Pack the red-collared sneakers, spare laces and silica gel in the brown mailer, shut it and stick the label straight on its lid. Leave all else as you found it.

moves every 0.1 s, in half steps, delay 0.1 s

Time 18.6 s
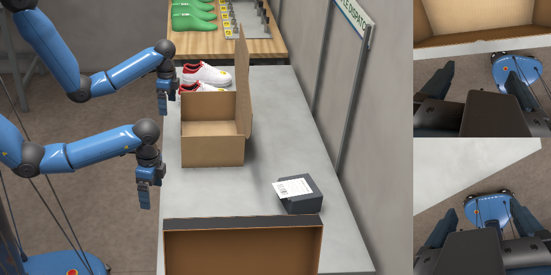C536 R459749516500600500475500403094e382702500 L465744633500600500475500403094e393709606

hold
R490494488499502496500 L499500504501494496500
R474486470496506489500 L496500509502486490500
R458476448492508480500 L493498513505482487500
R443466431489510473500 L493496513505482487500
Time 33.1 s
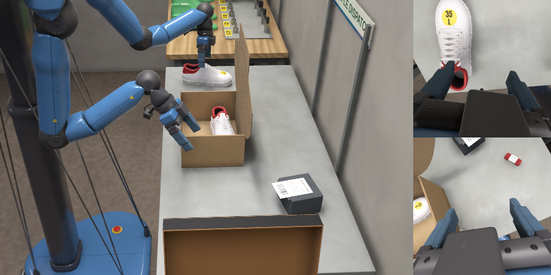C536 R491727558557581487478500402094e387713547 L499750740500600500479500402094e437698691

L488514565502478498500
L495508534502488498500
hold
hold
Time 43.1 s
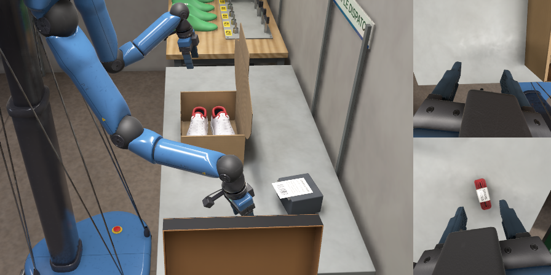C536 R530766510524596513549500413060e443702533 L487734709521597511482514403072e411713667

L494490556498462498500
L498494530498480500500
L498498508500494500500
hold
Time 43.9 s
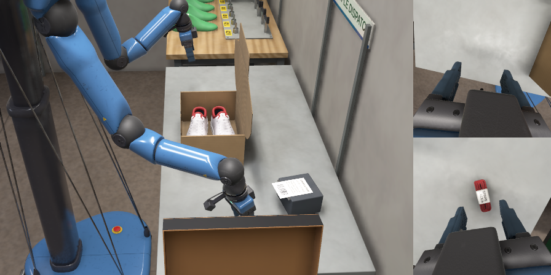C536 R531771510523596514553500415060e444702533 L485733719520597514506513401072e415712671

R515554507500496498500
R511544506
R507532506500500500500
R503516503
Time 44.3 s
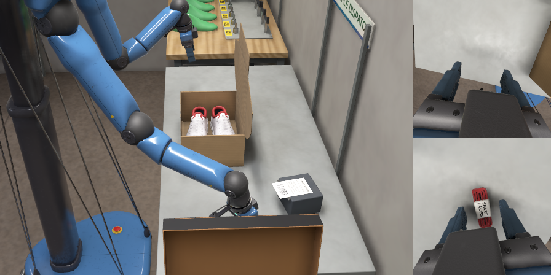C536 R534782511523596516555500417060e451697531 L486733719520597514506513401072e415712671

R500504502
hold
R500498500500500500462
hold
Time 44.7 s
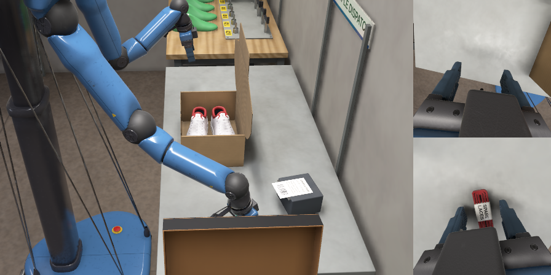C536 R534783512523596515555500417060e452696531 L486733719520597514506513401072e415712671

hold
hold
hold
hold
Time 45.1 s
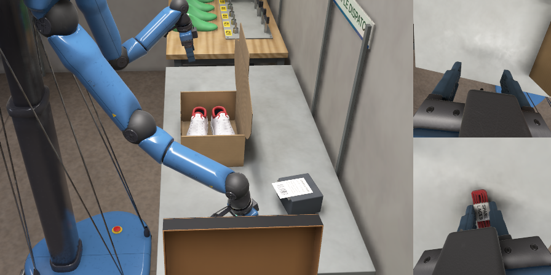C536 R534783512523596515555500417026e452696530 L486733719520597514506513401072e415712671

hold
R498500500500500500494
hold
R500500500
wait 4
R493474496
R487446495
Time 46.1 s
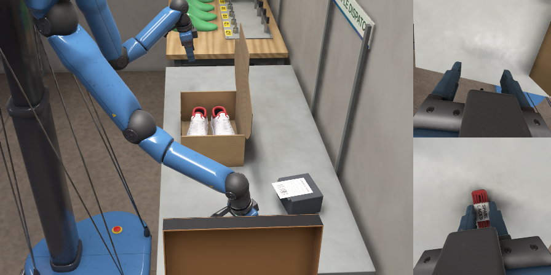C536 R534783512523596515555500417025e452696530 L486733719520597514506513401072e415712671

R477438513500504500500
R469442538500508500500
R462454572500510500500
R461464596500514500500
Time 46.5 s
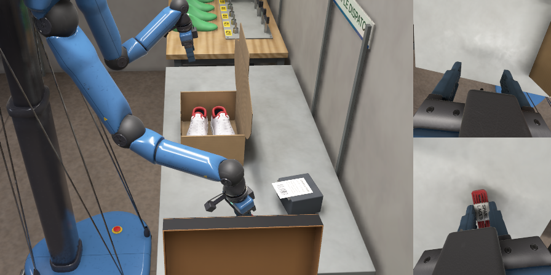C536 R530771515524596514553500415025e442703535 L486733719520597514506513401072e415712671

R461470608500516500500
R460468610502516500500
R464466611502514500500
R468464612502514500500
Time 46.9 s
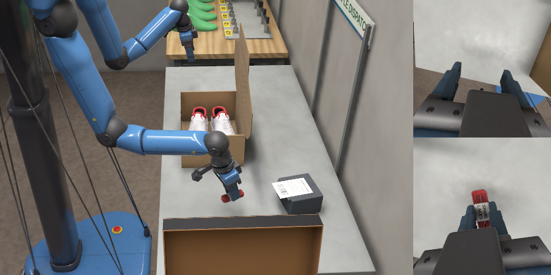C536 R521764537525596511543499410025e428710546 L486733719520597514506513401072e415712671

R472462611502516498500
R475460609500516498500
R479458610500516500500
R481456610502516500500
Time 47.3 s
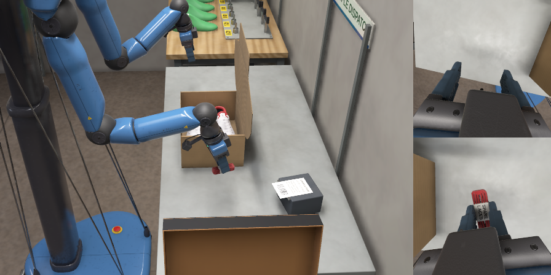C536 R515755561527596508532499405025e420712552 L486733719520597514506513401072e415712671

R481456610502514500500
R481456608502514500500
R481456608502516500500
R481460610500516500500
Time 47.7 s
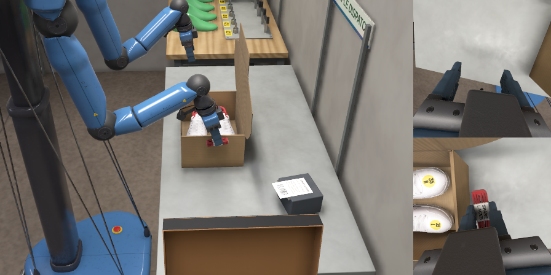C536 R510745585528596505520499402025e421712558 L486733719520597514506513401072e415712671

R480466612500516500500
R478476614502516500500
R475488615502514500500
R473496615502514502500
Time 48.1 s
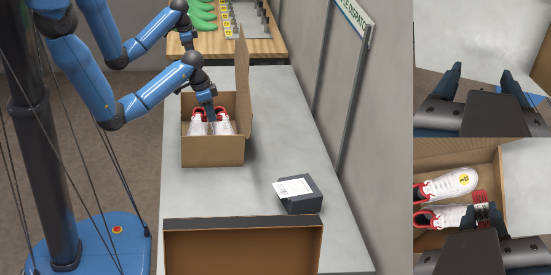C536 R506738610529596502507499400025e426709567 L486733719520597514506513401072e415712671

R474508613502516502500
R474516613502516500500
R473522609502514500500
R474522603502512500500
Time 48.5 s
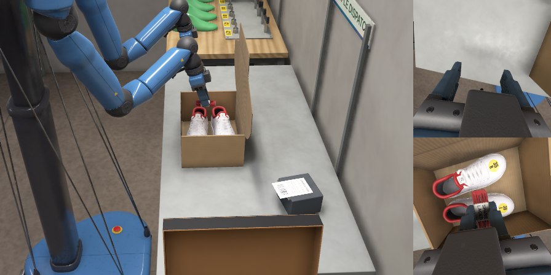C536 R501739632528596499497500400025e430704581 L486733719520597514506513401072e415712671

R480518582502510500500
R486512556502508500500
R492506527
hold
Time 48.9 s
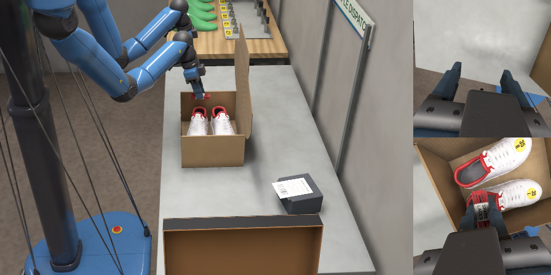C536 R495744654528596496487500401025e432699592 L486733719520597514506513401072e415712671

R500500498
hold
R500504500
R502532498
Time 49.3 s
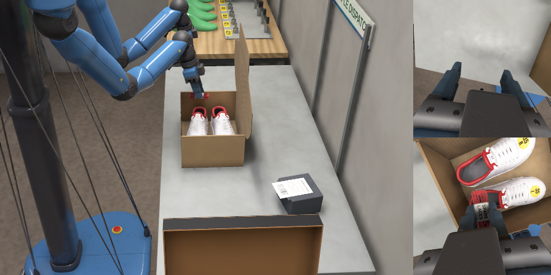C536 R495744655528596497487501401025e432698593 L486733719520597514506513401072e415712671

R502560498
R503566497
R500560498500500500500
R500550500
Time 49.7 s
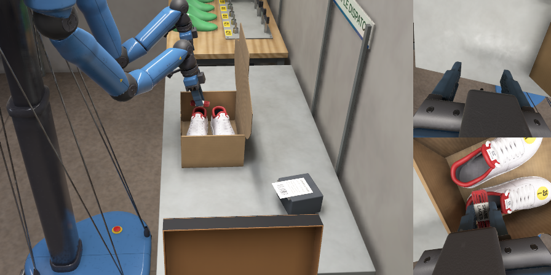C536 R496754655528596497487500401025e432699592 L486733719520597514506513401072e415712671

R500536500500500500510
R498518500
hold
R500500500
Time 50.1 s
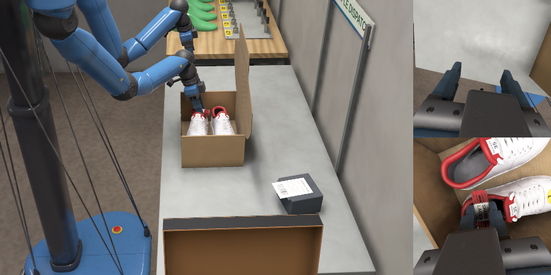C536 R496763654527596496487500401029e432698593 L486733719520597514506513401072e415712671

hold
hold
hold
R500470500
R498438498
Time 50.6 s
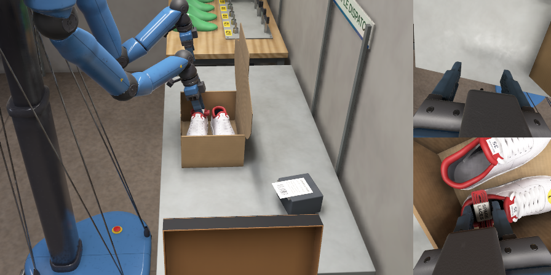C536 R496762654527596496487500401035e432698593 L486733719520597514506513401072e415712671

R499418485
R503414466
R508432432498498498500
R509456400499496496521
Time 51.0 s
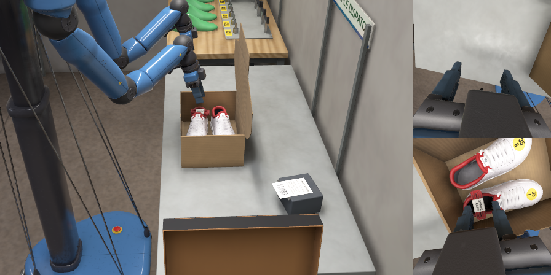C536 R496745649528596497487501401035e431700590 L485733719520597514506513401072e415712671

R511472382499496494500
R512484376499498494500
R512492376497498493500
R512498376497498493500
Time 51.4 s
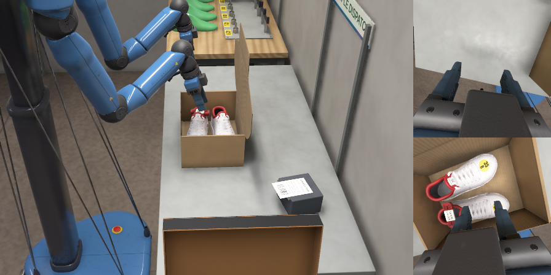C536 R499739624532595498490501401049e426708575 L486733719520597514506513401072e415712671

R512502376497498495500
R512508378499496496500
R512516378499496494500
R511524380497498493500
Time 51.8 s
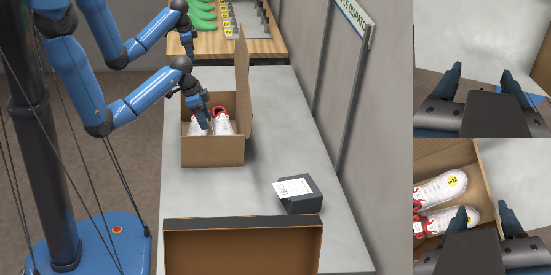C536 R501740597536593498493501400056e417712561 L486733719520597514506513401072e415712671

R510532386497498493500
R508538393
R507536418499498496500
R506528444
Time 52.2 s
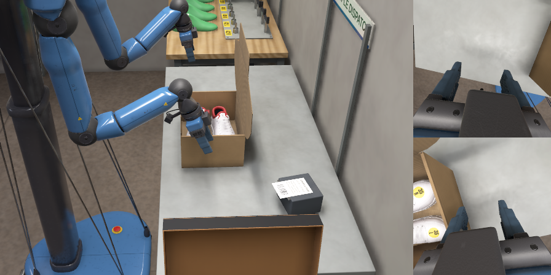C536 R503747572539592498494501400056e407714553 L485733719520597514506513401072e415712671

R502514470
hold
hold
hold
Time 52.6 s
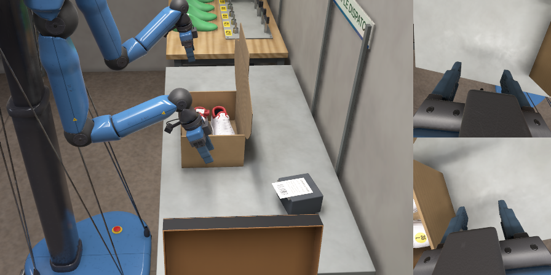C536 R504750567540592498495500400056e404714552 L486733719520597514506513401072e415712671

hold
B500499501
B501493509
B502482524
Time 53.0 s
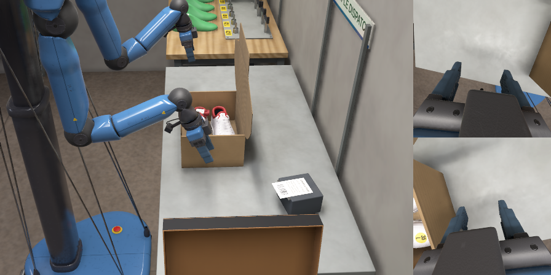C536 R504750567540591498495500400056e404714551 L485733719520597514506513401072e415712671

B503468541
B504457554
B506451562
B507450565
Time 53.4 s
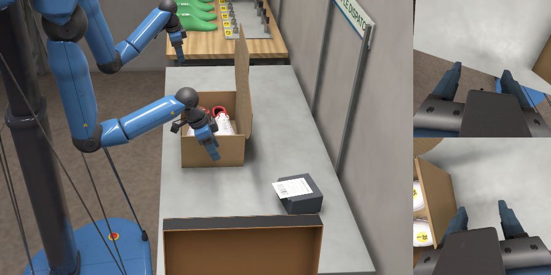C536 R510750570540591503509500400056e412714542 L471733718518597516519512403072e409712662

B506452562
B505458555
B504467544
B503480528
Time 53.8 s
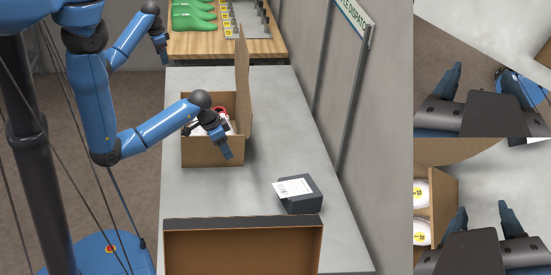C536 R519750573539592511527501404056e427714529 L454732711514597520537513408072e402712646

B501493511
hold
R497498505
hold
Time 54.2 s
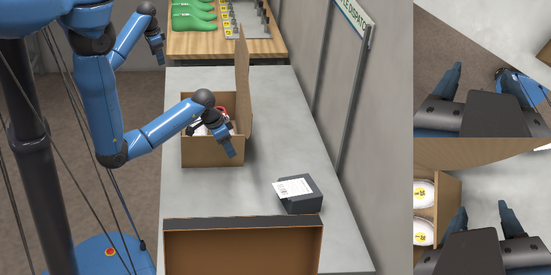C536 R520750575538592512530500405056e432714526 L450733711514597520540513409072e401712642

hold
hold
R505506468 B500500500
R507512440
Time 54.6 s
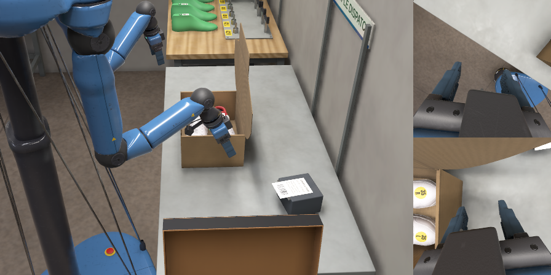C536 R520750575539591512530500405056e432714526 L450733711514597520540513409072e400712642

R508516416
R510520396
R522524388
R536526389
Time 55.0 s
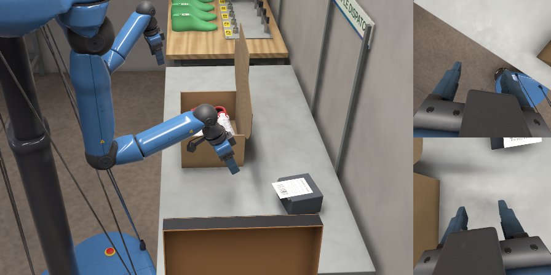C536 R523754555538592513530501405056e426714524 L450733712514597520540513409072e400712642

R555526395
R573524407
R588522423
R598522435
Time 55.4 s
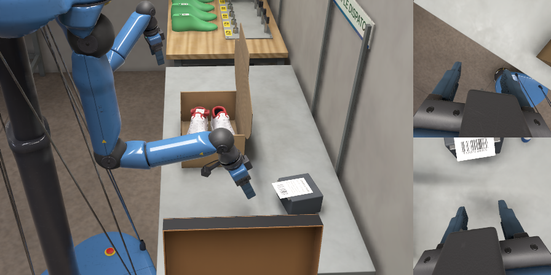C536 R536760533538591513530501405056e432714525 L450733711514597520540513409072e400712642

R604520443
R606518445
R605518449
R598516451
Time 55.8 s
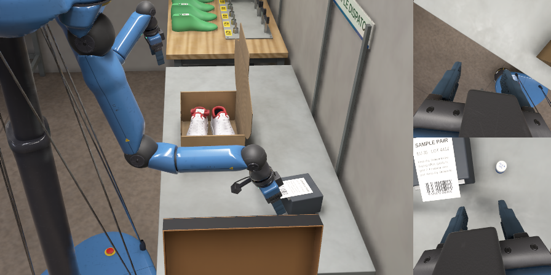C536 R558765520538592513530501405056e454711522 L450733712514597520540513409072e400712642

R578512461
R554508475
R529502490
R509498498
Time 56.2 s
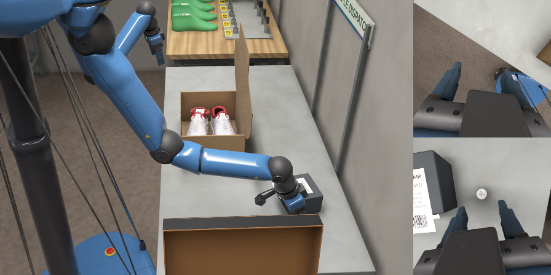C536 R574768513538592513530501405056e472704518 L450733711514597520540513409072e400712642

hold
hold
R510526508
R520552512
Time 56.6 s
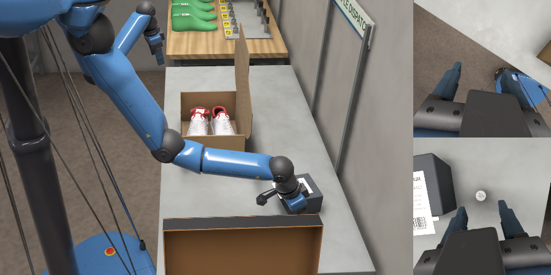C536 R574768513539591512530500405056e473703518 L450733712514597520540513409072e400712642

R524556511
R523548509
R517538506
R511530504500498498500
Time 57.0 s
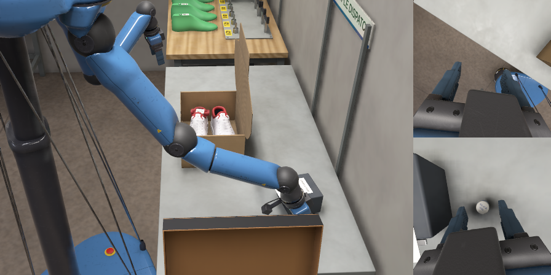C536 R579779515538592512530500405056e482698518 L450733712514597520540513409072e400712642

R505516503
R502504500500500500500
hold
R500498500500500500463
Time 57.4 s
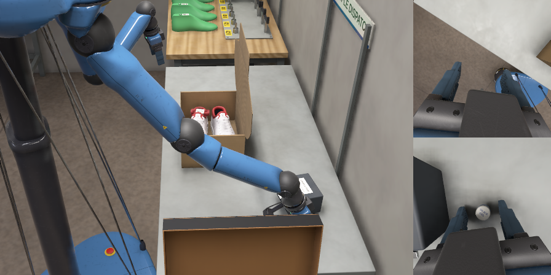C536 R580783516539591513530500405056e487694517 L450733712514597520540513409072e400712642

hold
hold
hold
hold
hold
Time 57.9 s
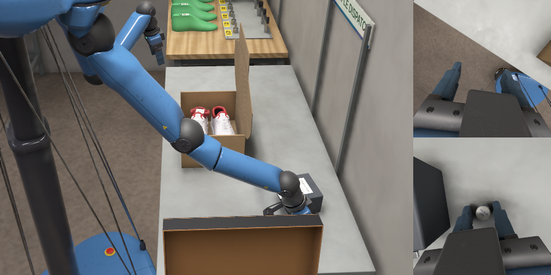C536 R580783516539591513531500405031e487694517 L450733712514597520540513409072e400712642

hold
hold
R491476496500500500495
R478450495
R467432509499500506500
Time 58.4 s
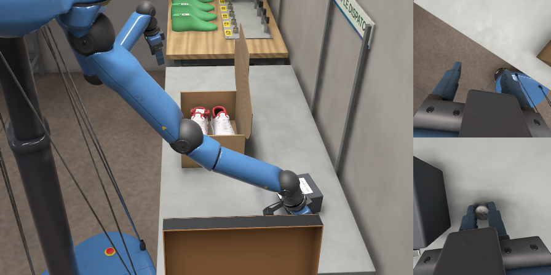C536 R580781515539591513531500405023e484696518 L450733712514597520540513409072e400712642

R462422527497500514500
R461420551495498523500
R460426571493498531500
R461434580493500533500
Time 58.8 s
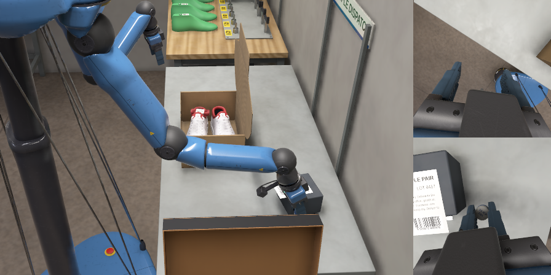C536 R572765521530595511531501405022e475702521 L450733711514597520540513409072e400712642

R463442578493500531500
R470456565495498523500
R478468546499498516500
R487482524500500510500
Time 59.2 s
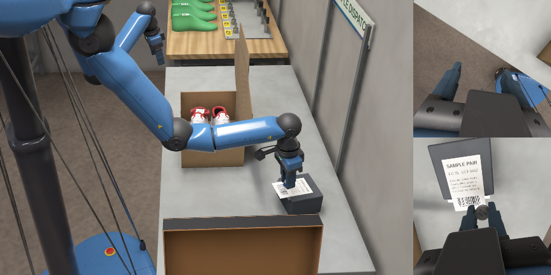C536 R564753537509599506531503405022e479700528 L450733712514597520540513409072e400712642

hold
hold
hold
B500502498
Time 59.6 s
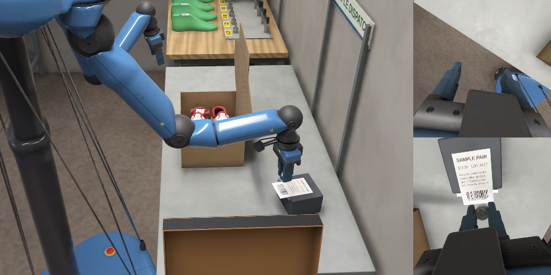C536 R563751540505600506531504405022e480699529 L450733712514597520540513409072e400712642

B499510493
R498500502 B498520486
B496530480
B496539474
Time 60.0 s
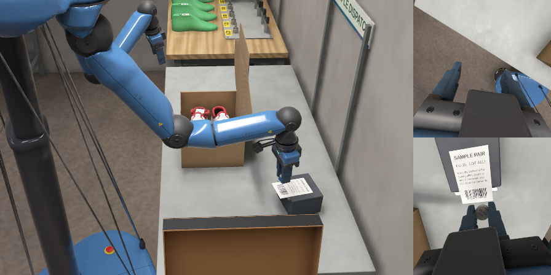C536 R561751539505600506530504405022e478699531 L451732712514597520538513409072e400712645

B495545469
B495549466
B495551464
B496552464
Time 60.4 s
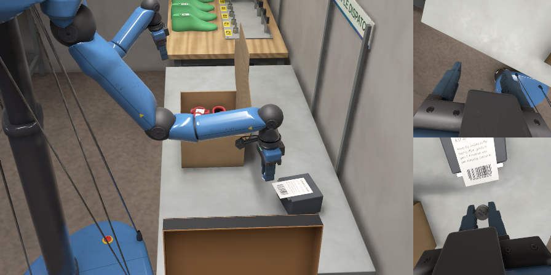C536 R547751541506600505520504402022e465699540 L455733725516597518529513405072e398712661

B496549465
B496544469
B496538473
B497531478
